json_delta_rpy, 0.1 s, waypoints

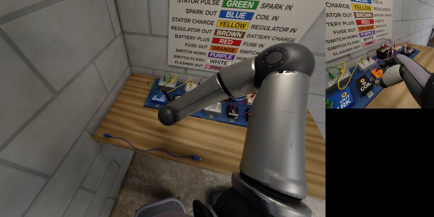R 518 -206 163, 81 -4 -59, -3 -100 3, 15, tips 12 20 105, 13 59 106, 5 36 62, -9 34 56. Base. Head -14 52. Camera 124 -20 617, 60 -15 -78, -25 -97 0

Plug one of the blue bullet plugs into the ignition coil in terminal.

{"arm": {"position": {"x": -12.7, "y": 48.4, "z": 11.9}, "rotation": {"roll": 0.1, "pitch": 1.4, "yaw": 8.6}, "thumb": {"thumb_x": -0.2, "thumb_y": -0.2, "thumb_z": 0.0}, "index": {"index_x": 0.5, "index_y": -0.1, "index_z": -0.1}, "middle": {"middle_x": -0.4, "middle_y": 0.0, "middle_z": -0.4}, "ring": {"ring_x": 0.7, "ring_y": 0.1, "ring_z": 0.1}}}
